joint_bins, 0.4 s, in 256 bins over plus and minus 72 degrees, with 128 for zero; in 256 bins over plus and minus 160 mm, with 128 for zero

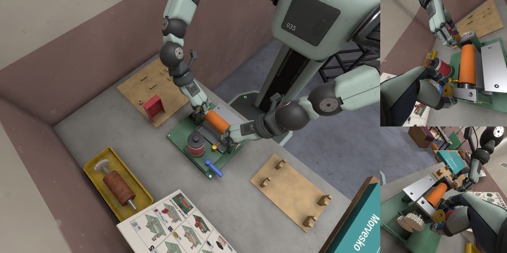R joints 127 14 19 83 -18 -42 -76, 542 -82 147, 2 -1 -100, 2 100 -1, 36, tips 13 15 105, 20 63 105, 5 63 105, -8 33 55. L joints 135 19 26 104 6 -9 -46, 539 88 148, -1 0 -100, -72 69 0, 36, tips 12 -15 105, 20 -63 106, 6 -63 105, -8 -33 55. Torso joints 697. Base. Camera 779 166 715, -26 -34 -90, -72 69 -5

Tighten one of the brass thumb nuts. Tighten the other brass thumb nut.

98 114 139 69 104 53 91 113 128 128 128 128 128 128 128 128 128 128 128 128 130 102 143 132 184 145 228 114 128 128 128 128 128 128 128 128 128 128 128 128 128 128 128 128
